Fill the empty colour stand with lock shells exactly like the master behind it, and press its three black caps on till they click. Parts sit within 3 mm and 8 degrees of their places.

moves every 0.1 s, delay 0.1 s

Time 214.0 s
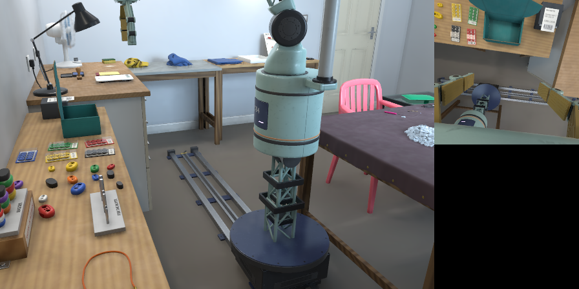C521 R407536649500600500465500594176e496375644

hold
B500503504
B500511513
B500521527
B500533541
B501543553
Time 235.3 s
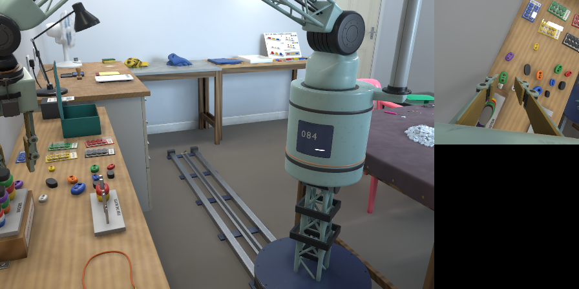C521 R372594462486597521581499559048e472449496

R498528500
R500518500500500502500
R500508500
hold
hold
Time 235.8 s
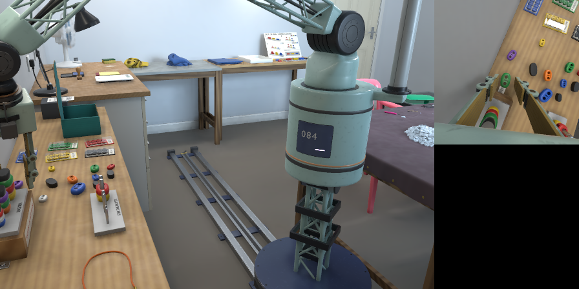C521 R370605462484596523582500557048e468458494

hold
R500505499
R499511499500499500500
R498517499
R499518500
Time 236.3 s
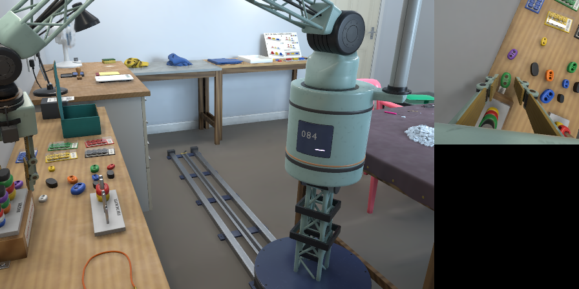C521 R370608462484596522581500558048e468459493

R499513500
R500508500
hold
hold
hold
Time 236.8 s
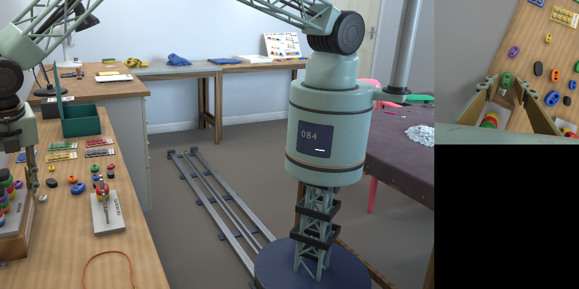C521 R370613462484596522581500558048e467463493

R500500500500500500477
hold
hold
hold
hold
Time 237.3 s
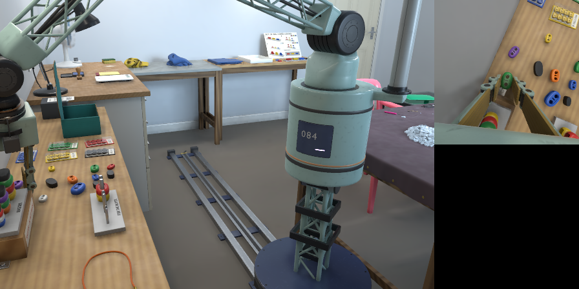C521 R370613462484596522581500558033e467463493

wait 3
R500491500
R502481500
R512468500499501500500
R523462500500503500500
R536464499500504499500
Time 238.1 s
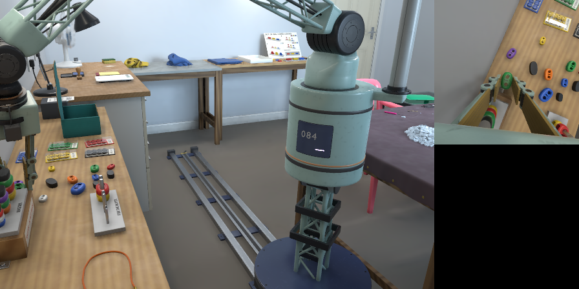C521 R373604462483596522582501558033e469457494

R545472498501504498500
R551480499501505498500
R553482499501506498500
R553484499501506497500
R553485499501505497500
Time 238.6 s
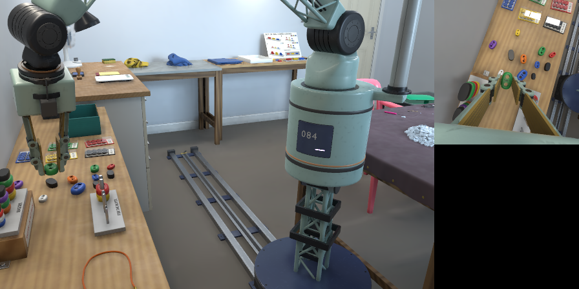C521 R398590462483596522586503551033e484433493

R553488499501506497500
R552492499501506497500
R543504499501505497500
R533514499
R518518499501502498500
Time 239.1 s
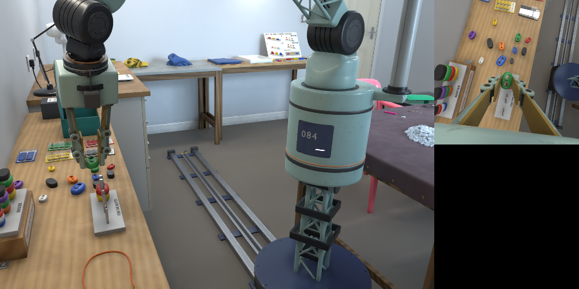C521 R423587461486596524590502544033e497420491

R507515499
R501508500
R500503500
hold
hold
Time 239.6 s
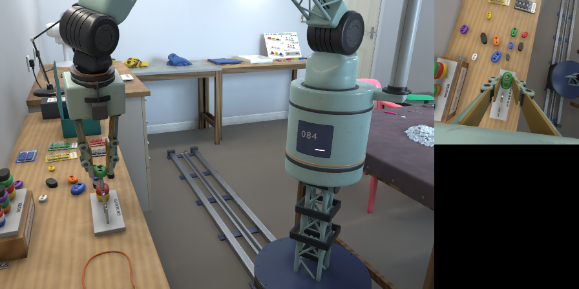C521 R426592461488596525590500543033e496422489

R500503500
R500506500
R499509499
R500509499
R500511500
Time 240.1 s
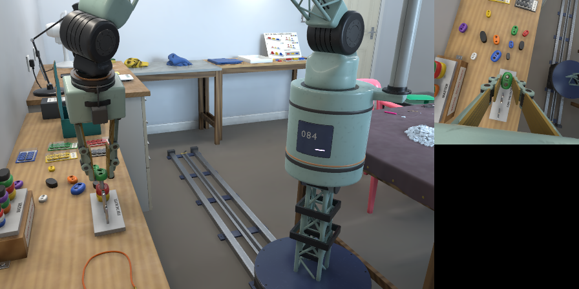C521 R426595461488596525590500543033e496424488

R500513500499500500500
R500513500
R500509500500500500511
R500505500500500500500
hold
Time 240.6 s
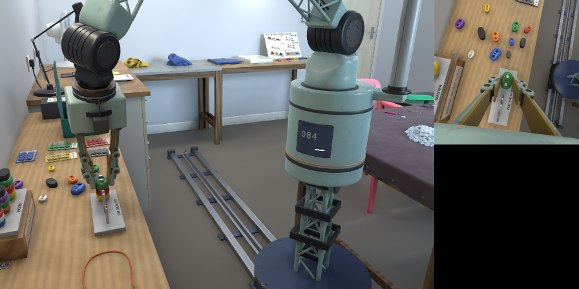C521 R426601461488596525590500543035e494427487

hold
hold
hold
hold
R500490500
R499480501
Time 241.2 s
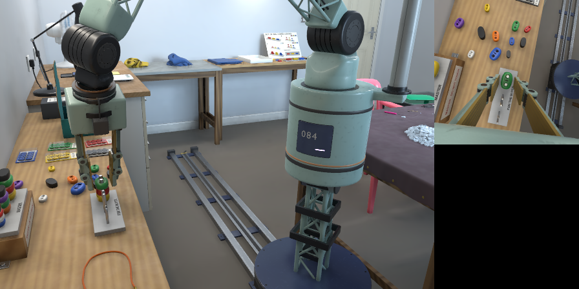C521 R426601461488596525590500543044e493428487

R493467507498499499500
R484465515496497498500
R473476527494496496500
R465494534492495495497
R459510538492494495500
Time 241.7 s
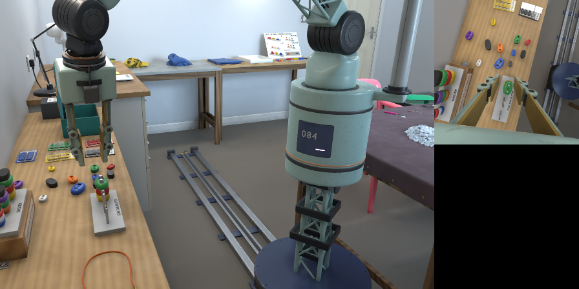C521 R418587469490598518588500547044e494418497

R459514539491493495500
R462518537491493495500
R463522536492494496500
R471528528494496497500
R480530519496497499500
